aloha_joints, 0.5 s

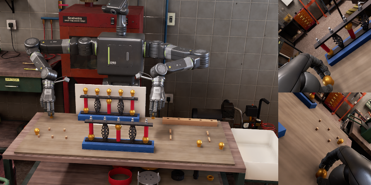R joints 75 88 -97 126 46 -39 47, 385 -347 922, 5 2 -100, 98 18 5, 19, tips 15 28 124, 24 60 126, 6 63 125, -10 41 57, -21 40 52. L joints 94 53 -96 107 56 -64 63, 534 227 1018, 4 0 -100, -100 0 -4, 19, tips 16 -27 124, 25 -60 126, 6 -61 125, -10 -41 57, -22 -41 52. Torso joints 340. Base. Camera 2193 250 1755, -93 -6 -35, -7 100 3
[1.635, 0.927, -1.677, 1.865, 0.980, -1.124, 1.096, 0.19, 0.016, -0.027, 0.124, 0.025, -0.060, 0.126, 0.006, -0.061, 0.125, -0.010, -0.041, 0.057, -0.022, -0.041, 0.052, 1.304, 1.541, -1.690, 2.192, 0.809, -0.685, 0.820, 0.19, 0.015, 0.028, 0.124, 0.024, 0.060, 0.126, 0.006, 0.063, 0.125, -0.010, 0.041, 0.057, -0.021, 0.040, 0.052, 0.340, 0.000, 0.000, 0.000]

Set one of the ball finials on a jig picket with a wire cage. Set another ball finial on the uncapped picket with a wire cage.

[1.706, 0.612, -1.611, 1.417, 1.140, -1.152, 0.907, 0.04, 0.017, -0.039, 0.121, 0.023, -0.053, 0.124, 0.006, -0.056, 0.123, -0.010, -0.043, 0.056, -0.021, -0.040, 0.052, 1.298, 1.537, -1.695, 2.187, 0.796, -0.678, 0.829, 0.03, 0.016, 0.039, 0.121, 0.023, 0.054, 0.124, 0.006, 0.058, 0.123, -0.010, 0.042, 0.057, -0.021, 0.041, 0.051, 0.343, 0.000, 0.000, 0.000]
